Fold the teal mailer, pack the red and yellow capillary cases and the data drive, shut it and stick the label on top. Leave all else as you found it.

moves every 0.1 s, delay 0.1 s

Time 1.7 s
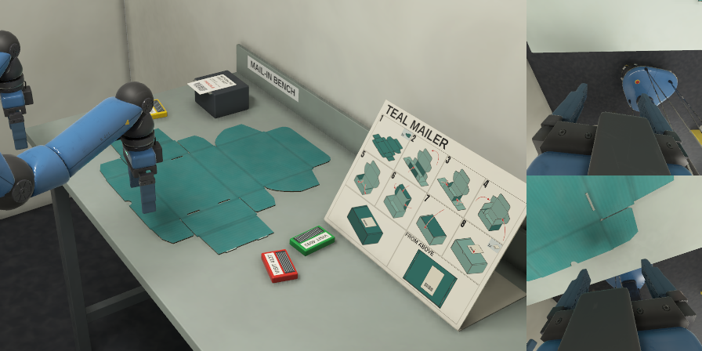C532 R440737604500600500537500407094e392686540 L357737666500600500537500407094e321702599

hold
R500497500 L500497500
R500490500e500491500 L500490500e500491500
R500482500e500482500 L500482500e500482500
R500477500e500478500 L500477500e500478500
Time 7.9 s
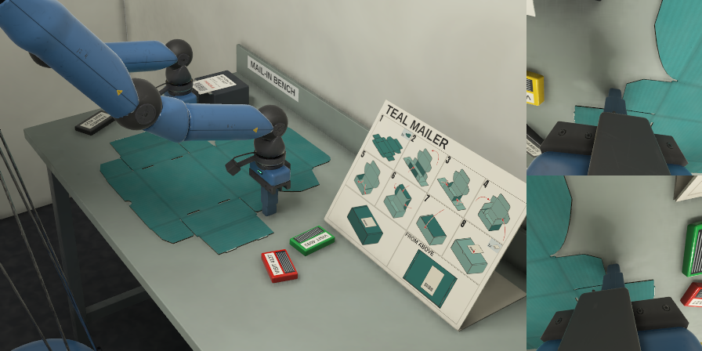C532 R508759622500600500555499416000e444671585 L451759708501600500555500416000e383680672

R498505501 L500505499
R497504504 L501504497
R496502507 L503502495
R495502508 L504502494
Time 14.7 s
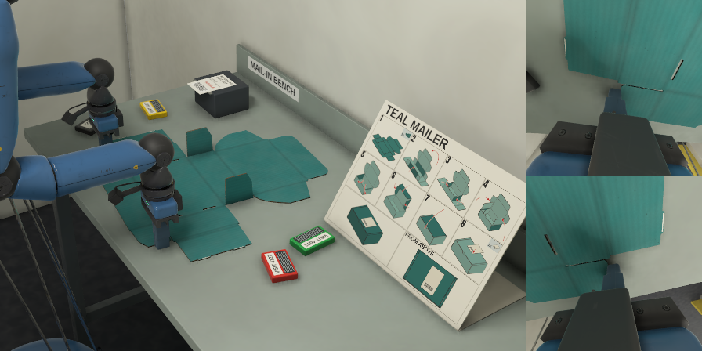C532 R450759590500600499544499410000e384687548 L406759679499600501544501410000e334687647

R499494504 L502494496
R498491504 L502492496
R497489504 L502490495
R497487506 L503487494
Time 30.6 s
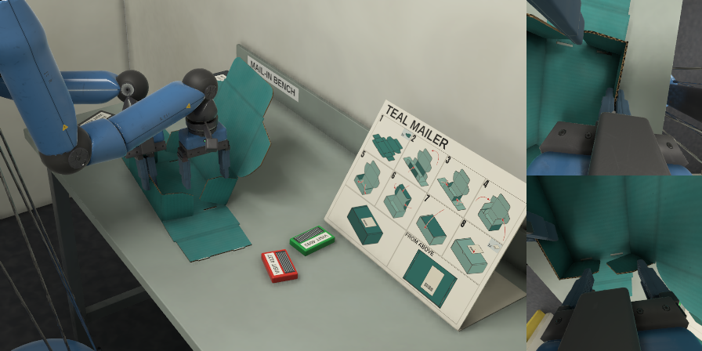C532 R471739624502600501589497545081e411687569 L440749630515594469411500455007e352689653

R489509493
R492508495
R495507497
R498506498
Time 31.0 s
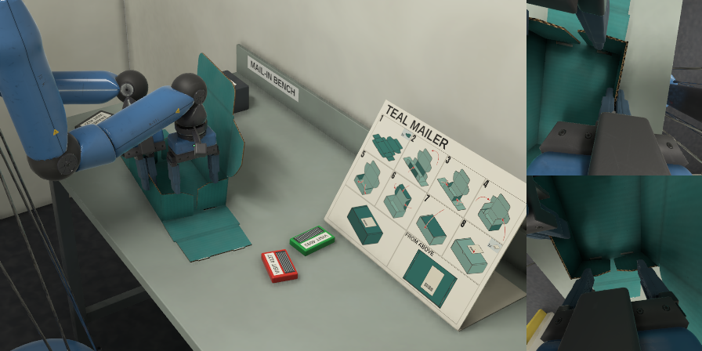C532 R466741621502600501589498546080e407688566 L440749630516594469411500455007e352689653

hold
hold
R500505498499501502474
R499505498499502502500
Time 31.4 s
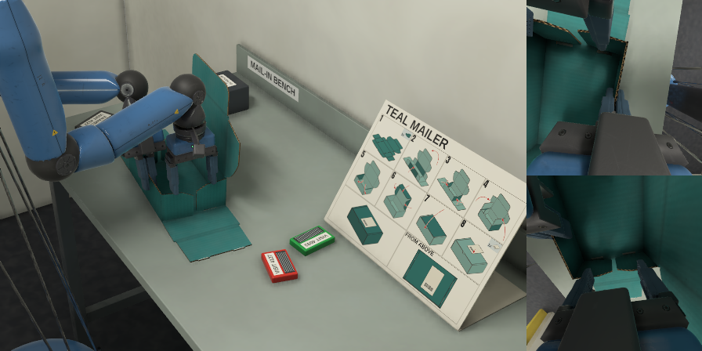C532 R465741621501600501589498545080e407688566 L440749630516594469411500455007e352689653

R499505497499503502500
R499505497499503502500
hold
hold
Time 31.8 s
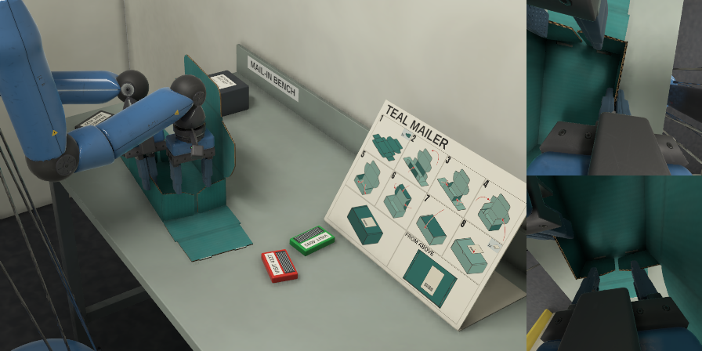C532 R465741620500600500591500542055e407688566 L440749630516594469411500455007e352689653

R501503500
hold
hold
hold
R501500500 L501500500500500500500
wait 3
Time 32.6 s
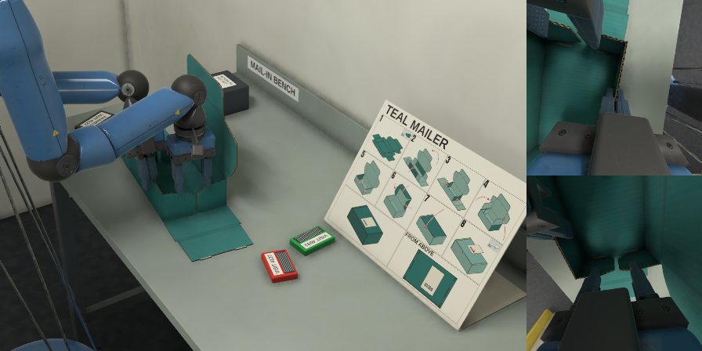C532 R465741620500600500591500542054e407688566 L440749630515594469411500455007e352689653

hold
R500500500500500500500 L500500500500500500500
hold
hold
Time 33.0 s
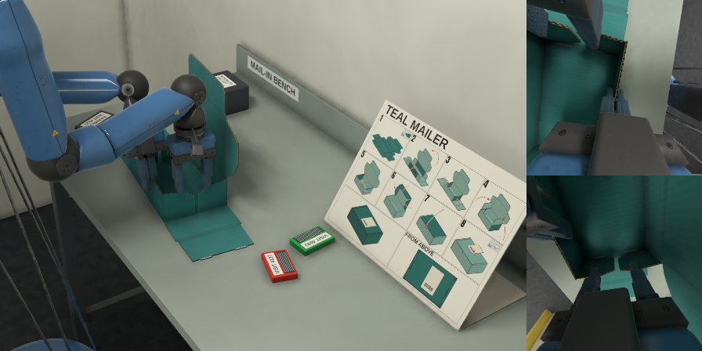C532 R465741620501600500591499542054e407688566 L440749630516594469411500455007e352689653

hold
R500501500500500501505 L500500500500500500539
hold
hold
hold
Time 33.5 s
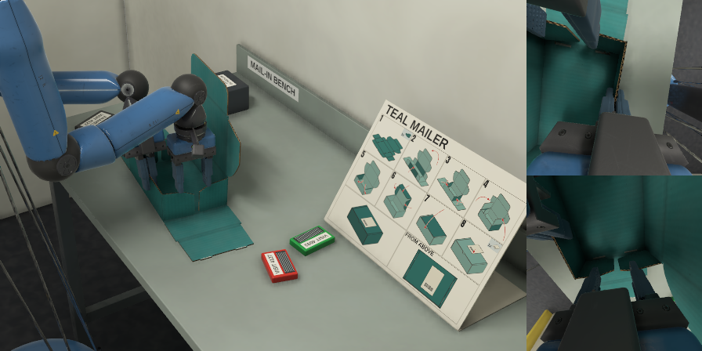C532 R465741620500600500591500542058e407688566 L440748630516594469410500456007e351689653

hold
hold
hold
hold
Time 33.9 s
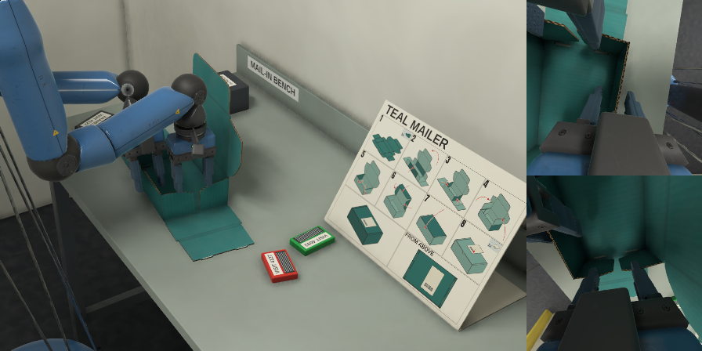C532 R465741620500600500591500542059e407688566 L440749630516594469410500455046e351689653

L500499500
R499505499 L499494501
R499508499 L498488503
R499509499 L496476509500500501500
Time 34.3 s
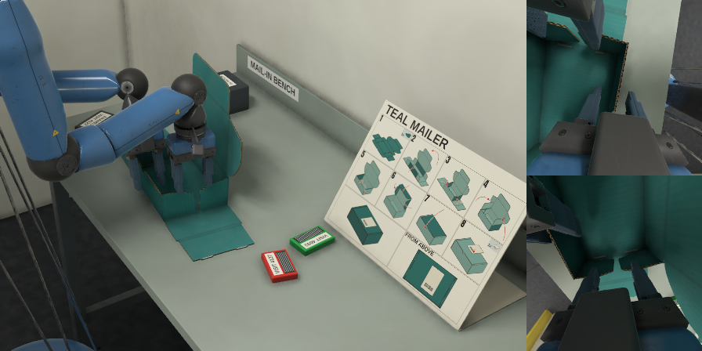C532 R465741620500600500591499542058e407688566 L440747630516594469411500455046e351689653

R499510498 L494465515501499502500
L494474523502493503500
L494490530503486505500
L493498534503483506500
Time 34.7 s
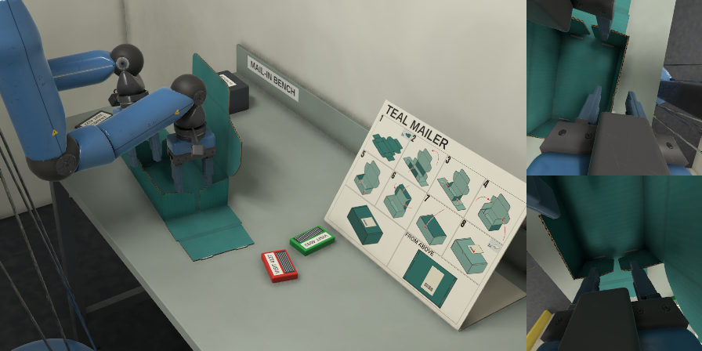C532 R465741620501600501591499542058e407688566 L437736638515595472414499449046e349689654

L493500535504483506500
L494500535504483505500
L493500534504482505500
L493500534504482506500
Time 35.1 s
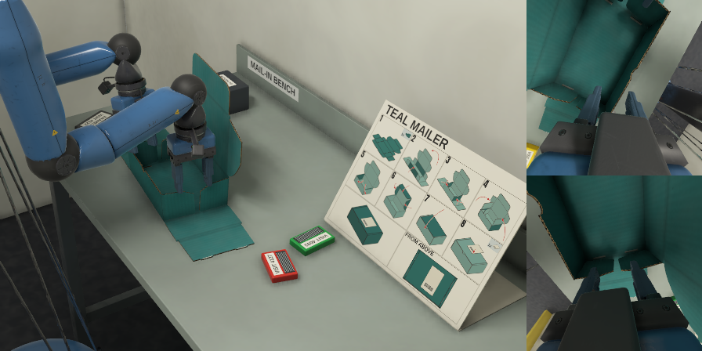C532 R465741620501600500591499542058e407688566 L433735655513597482433495425046e347689653

L493500534504483506500
L493500534504483505500
L493499534504483505500
L493499534504483505500
